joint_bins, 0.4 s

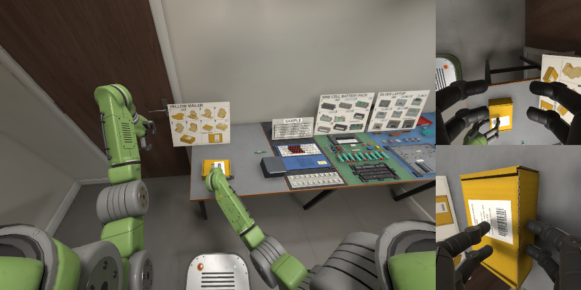R joints -33 -10 32 76 137 78 13, 550 5 59, 61 0 -79, -79 0 -61, 46, tips 18 -31 147, 18 31 147, -18 31 146, -18 -30 147. L joints 15 4 86 36 121 151 -76, 568 313 328, 21 -1 -98, 98 -1 21, 47, tips 18 32 131, 18 -32 131, -18 -32 130, -18 32 131. Torso joints 791. Base. Camera 110 1 815, 66 -1 -75, -1 -100 0

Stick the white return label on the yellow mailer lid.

150 180 112 79 154 101 109 92 128 128 128 128 128 128 128 128 128 128 128 128 128 126 128 130 128 128 128 96 128 128 128 128 128 128 128 128 128 128 128 128 129 128 128 128
